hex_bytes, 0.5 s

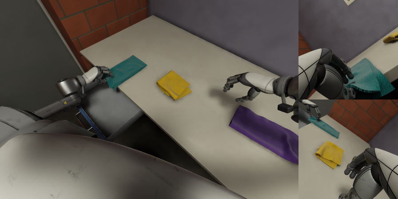R 359 443 303, -8 99 13, -53 -15 83, 45, tips 14 20 134, 25 81 135, 6 81 135, -12 82 131. L -251 585 523, 46 77 45, -55 64 -54, 19, tips 16 -33 134, 25 -69 135, 6 -67 135, -11 -68 131. Base. Head 22 58. Camera 1430, 0 85 53, 100 0 0

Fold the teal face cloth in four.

80080080080080080091A800800800800800800800800800800800800800800800800800800F168137CC80180084C801800842800800842800800800800800800
